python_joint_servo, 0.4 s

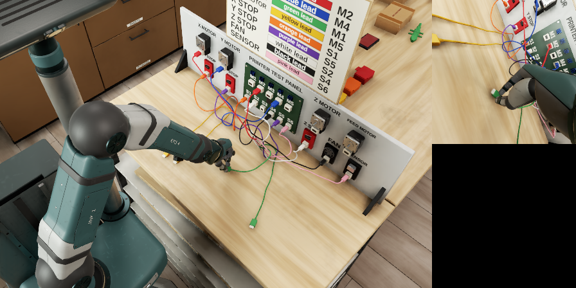R joints -95 25 122 -6 -24, 12 521 26, 24 10 -97, -41 91 -1, 0, tips 15 36 124, 16 57 126, 6 43 74. Torso joints 612. Base. Camera 496 30 1009, -45 42 -78, 69 73 -1
arm.servo_j([-1.663, 0.436, 2.121, -0.101, -0.420])
arm.gripper.move(0.000)
arm.move_thumb(0.015, 0.036, 0.124)
arm.move_index(0.016, 0.057, 0.126)
arm.move_middle(0.006, 0.043, 0.074)
torso.move(0.612)
base.move(0.000, 0.000, 0.000)

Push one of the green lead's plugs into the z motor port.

arm.servo_j([-1.669, 0.461, 2.102, -0.107, -0.416])
arm.move_thumb(0.015, 0.037, 0.125)
arm.move_index(0.016, 0.058, 0.126)
